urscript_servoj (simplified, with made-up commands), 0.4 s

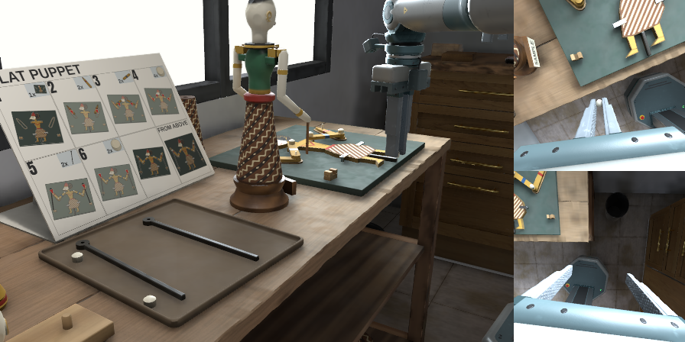R joints 106 33 -79 128 -67 97 -82, 415 -112 286, 0 0 -100, 0 -100 0, 128. L joints 70 91 -75 126 88 -86 27, 393 503 97, 0 -1 -100, -13 -99 1, 15. Torso joints 617. Base. Camera -30 1415 365, 62 -72 -31, -76 -65 0
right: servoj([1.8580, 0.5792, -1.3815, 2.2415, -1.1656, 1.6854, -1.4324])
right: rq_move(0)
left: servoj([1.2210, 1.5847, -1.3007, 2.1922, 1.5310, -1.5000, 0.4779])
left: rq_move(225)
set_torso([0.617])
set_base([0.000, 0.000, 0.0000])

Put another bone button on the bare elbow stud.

left: servoj([1.2431, 1.3609, -1.2563, 1.9533, 1.5062, -1.5869, 0.2671])
left: rq_move(255)
set_base([0.000, 0.000, -0.0001])
